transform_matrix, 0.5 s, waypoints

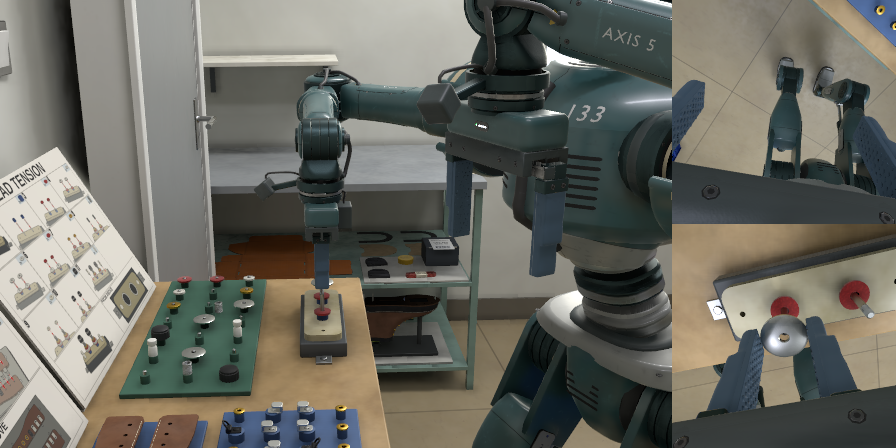R 327 -242 105, 0 0 -100, -40 -92 0, 33. L 359 211 300, 0 0 -100, 0 -100 0, 110. Base. Camera 772 729 518, -42 -86 -30, -90 44 -1
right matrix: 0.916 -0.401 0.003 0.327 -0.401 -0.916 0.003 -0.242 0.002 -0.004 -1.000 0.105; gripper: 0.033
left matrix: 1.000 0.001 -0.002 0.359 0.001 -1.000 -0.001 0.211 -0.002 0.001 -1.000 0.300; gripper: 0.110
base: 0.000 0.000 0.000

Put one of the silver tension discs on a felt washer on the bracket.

right matrix: 0.916 -0.401 0.004 0.327 -0.401 -0.916 0.004 -0.243 0.003 -0.005 -1.000 0.098; gripper: 0.028
